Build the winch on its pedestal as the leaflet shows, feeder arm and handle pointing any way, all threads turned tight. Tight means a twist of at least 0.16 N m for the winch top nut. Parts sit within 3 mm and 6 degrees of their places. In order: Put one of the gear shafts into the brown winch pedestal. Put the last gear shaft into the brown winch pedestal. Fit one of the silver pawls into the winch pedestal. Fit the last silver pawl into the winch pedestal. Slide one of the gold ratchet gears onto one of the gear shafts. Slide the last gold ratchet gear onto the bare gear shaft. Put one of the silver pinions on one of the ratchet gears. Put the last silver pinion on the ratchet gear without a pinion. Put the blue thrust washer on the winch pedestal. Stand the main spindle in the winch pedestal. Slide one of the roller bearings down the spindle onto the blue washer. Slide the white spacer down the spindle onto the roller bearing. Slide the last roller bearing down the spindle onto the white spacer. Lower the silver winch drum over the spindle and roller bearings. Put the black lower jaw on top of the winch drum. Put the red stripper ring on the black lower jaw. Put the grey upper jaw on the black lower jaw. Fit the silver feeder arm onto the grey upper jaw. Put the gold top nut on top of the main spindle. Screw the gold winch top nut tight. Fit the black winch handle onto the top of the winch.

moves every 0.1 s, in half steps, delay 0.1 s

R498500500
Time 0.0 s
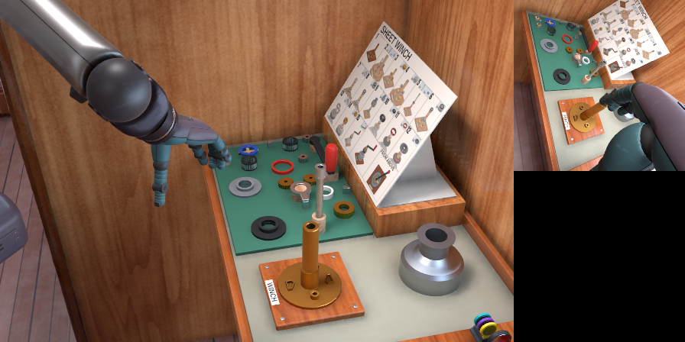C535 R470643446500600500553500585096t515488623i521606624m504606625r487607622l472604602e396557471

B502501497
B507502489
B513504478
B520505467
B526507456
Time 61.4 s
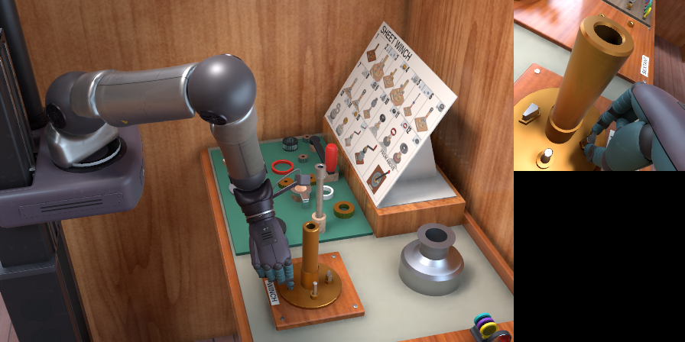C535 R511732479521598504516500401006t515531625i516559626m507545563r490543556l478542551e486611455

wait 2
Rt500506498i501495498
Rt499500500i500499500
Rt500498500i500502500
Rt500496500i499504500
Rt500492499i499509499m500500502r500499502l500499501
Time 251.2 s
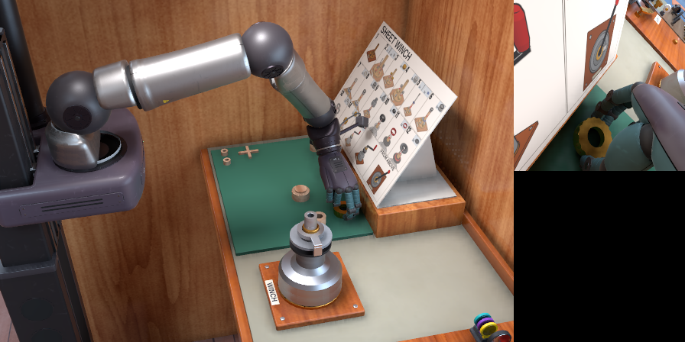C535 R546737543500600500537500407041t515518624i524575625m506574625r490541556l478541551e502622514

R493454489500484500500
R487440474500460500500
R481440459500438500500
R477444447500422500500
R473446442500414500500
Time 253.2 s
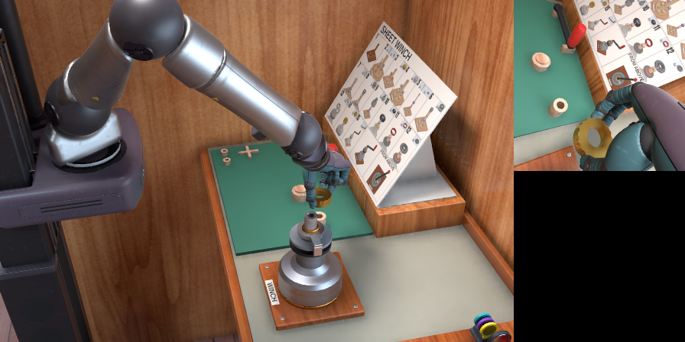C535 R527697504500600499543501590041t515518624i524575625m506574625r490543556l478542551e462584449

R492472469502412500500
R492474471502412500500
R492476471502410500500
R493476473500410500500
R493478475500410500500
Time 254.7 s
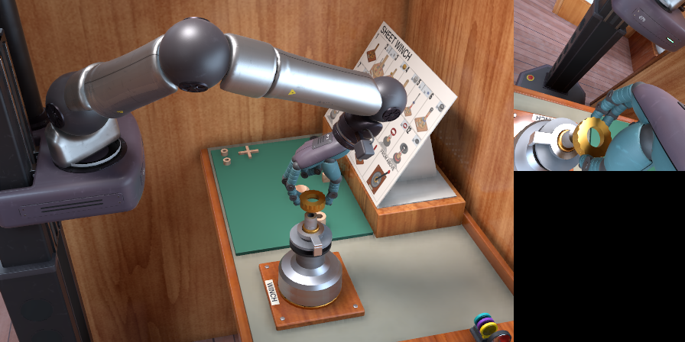C535 R522684484500600500400500506041t516518624i524575625m506574625r490543556l478542551e477596454

R494516485498480500500
R497510494500492500500
hold
hold
hold
hold
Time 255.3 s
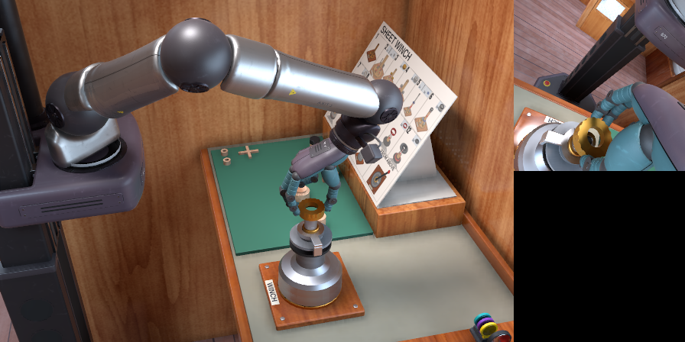C535 R522686482500600500400500498041t515518624i524575625m506574625r490543556l478542551e478596454

hold
R496498501
hold
hold
R498498502
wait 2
R498500504498500500500
R497504506496500501500
R497510506
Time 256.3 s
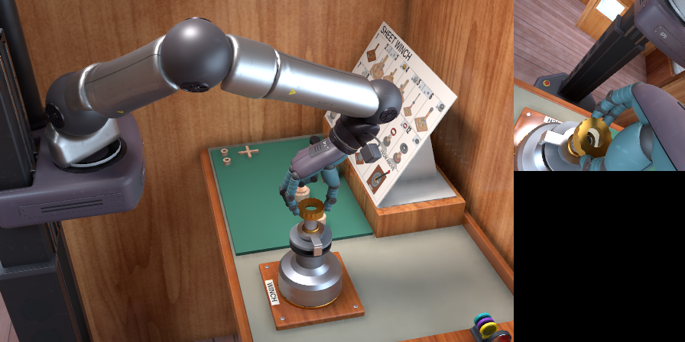C535 R522687482500600499400500498041t515518624i524575625m506574625r490543556l478542551e478596454

R498516502
R498516500
R498514500
R498512502
R498512502
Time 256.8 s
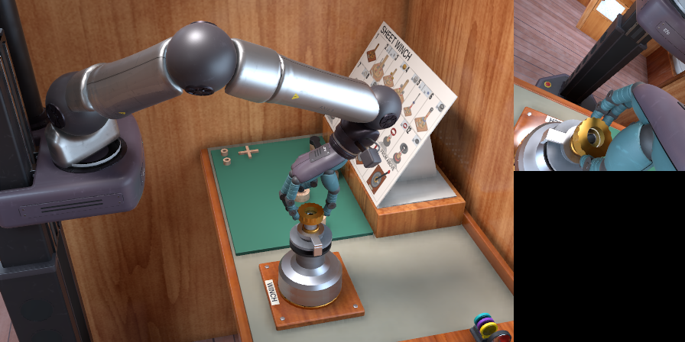C535 R522690482499600498400499498041t515518624i524575625m506574625r490543556l478542551e479598455

R498508500
R498504500
hold
hold
hold
R498506500
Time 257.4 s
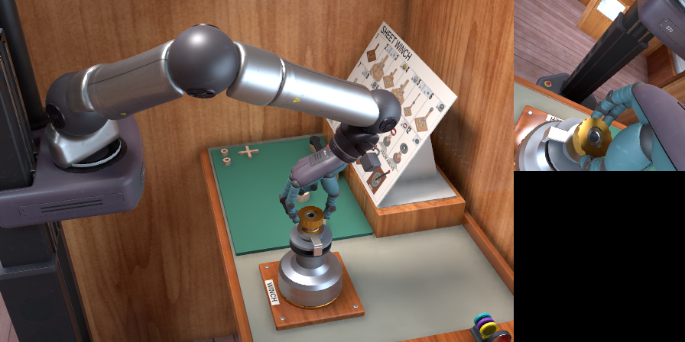C535 R522692482499600498400499498041t515518624i524575625m506574625r490543556l478542551e480599454

R498514500
R498516500
R498514502
R498510502
R498510502500504500500
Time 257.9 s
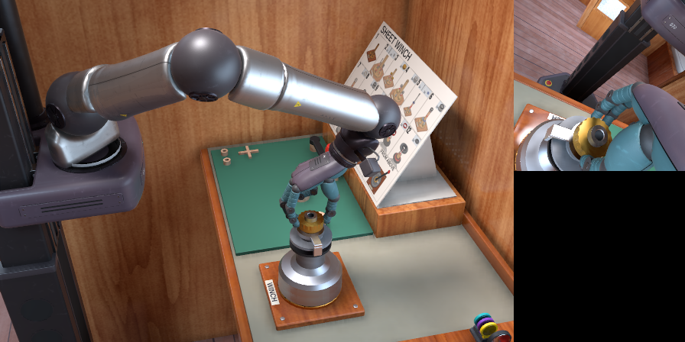C535 R522695482499600498400499498041t515518624i524575625m506574625r490543556l478542551e481601454

R498506500500524500500
R498504500500550498500
R498504500500582498500t502522495e477508463
R498504498500608500500
R498504498500624500500
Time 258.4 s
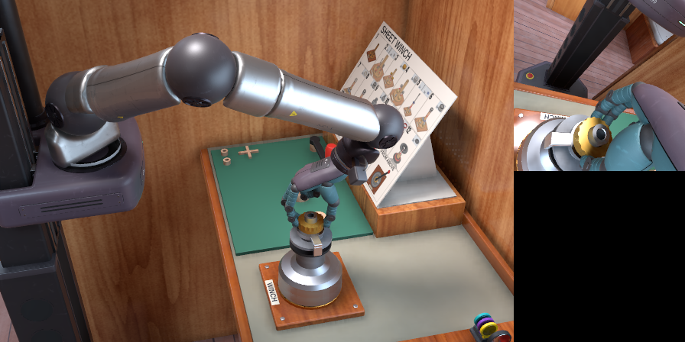C535 R522695482499600498407500538041t515518624i524575625m507574625r490543556l478542551e478601449

R498502498500632500500
R498502498500636500500
R497502496502638500500
R497504496502638500500
R496502498502638498500
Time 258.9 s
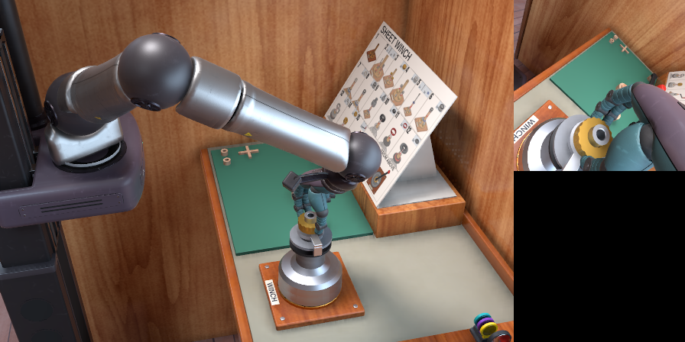C535 R522695482498600499471500596041t515518624i524574625m507574625r490543556l478542551e465596441

R494502497500638498500t504523495m499490498
R494502497500638500500
R492502497500638500500
R492504499500638500500
R492504499500636500500
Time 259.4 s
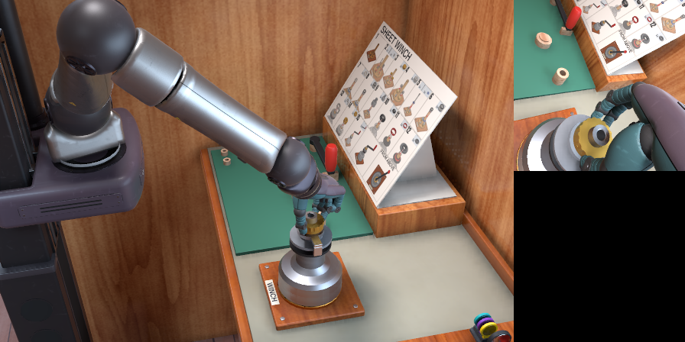C535 R522695482499600501566500575041t515518624i524574625m506574625r490543556l478542551e448583441

R492504501500636500500
R492504501500636500500
R492504501500638500500e555456608
R494502501498638500500e565472605
R494502501498638500500
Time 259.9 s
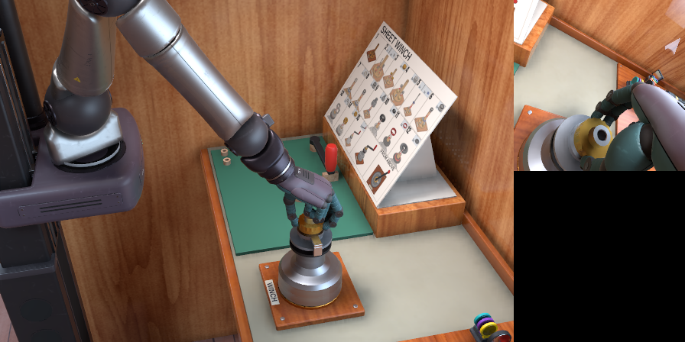C535 R522695482501600503597499475041t515518624i524574625m506574625r490543556l478542551e453569462

R494504501498636502500
R494504503498636502500e575524558
R493504505500636502500
R493504505500636502500
R495504505500636502500
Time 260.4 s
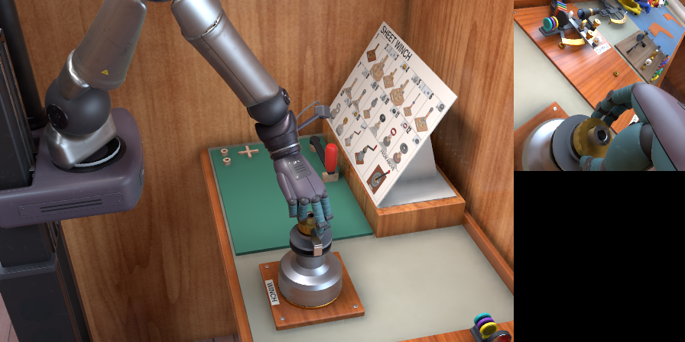C535 R521695482503600500530499405041t515518624i524574625m506574625r490543556l478542551e468573475

R495504505500636502500
R497504506502638502500
R497504506502638502500
R499504504502636502500
R499504504502634502500
